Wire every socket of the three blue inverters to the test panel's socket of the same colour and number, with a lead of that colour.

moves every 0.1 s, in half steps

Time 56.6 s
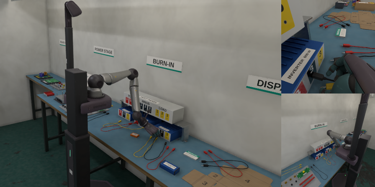C516 R547705660541582540569500428017t515525624i515570625m506544571r490541565l478539558e489591703

R451438439500488500500m500500502e521462469
R462452433500468500500r500499501l500500502e541488448
R479472440500450500500m500500502e554518432
R501496458502442500500e553542434
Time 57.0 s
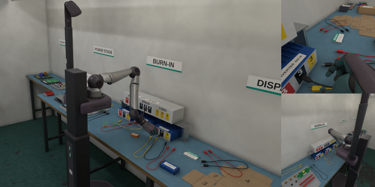C516 R541697650536582545578500438016t515525624i515568626m507544573r490540566l478539560e495588696

R510514477502446500500m500499501e544548442
R514526498502460500500e526548466
R514530512500474498500
R510524514
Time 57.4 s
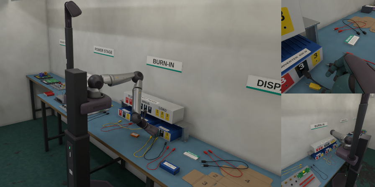C516 R542700649522582553592500460016t515525624i515568626m507543574r490540566l478539560e500595689

hold
hold
hold
hold
R503510517t500502500i500496499
